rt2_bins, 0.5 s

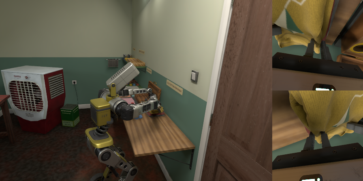R 631 88 815, 52 8 -85, 24 94 24, 20. L 690 200 816, 37 -31 -87, 43 89 -14, 20. Base. Camera -486 -1148 1570, 52 80 -31, 84 -54 3

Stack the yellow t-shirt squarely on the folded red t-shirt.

0 125 119 127 119 133 123 210 132 137 127 137 125 132 210 128 128 128
